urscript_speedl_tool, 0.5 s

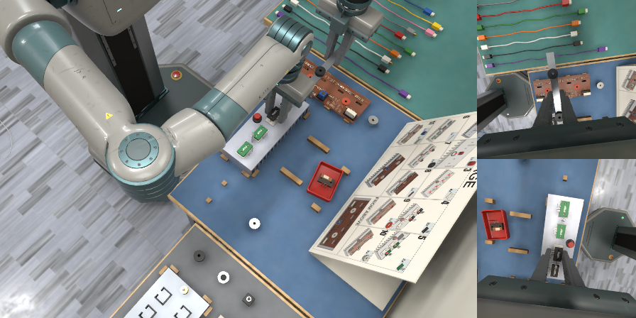R 93 855 489, 0 100 0, -77 0 64, 29. L 231 802 613, 0 100 0, 77 0 -64, 18. Base. Camera 920, 0 92 40, 100 0 0

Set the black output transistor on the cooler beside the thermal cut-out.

speedl(in_tool([0.002, -0.001, 0.009, 0.00, 0.00, -0.02]), a=5) # right
rq_move(205) # right
speedl(in_tool([0.000, 0.000, 0.000, 0.00, 0.00, 0.00]), a=5) # left
rq_move(225) # left
set_base([0.000, 0.000, 0.000])
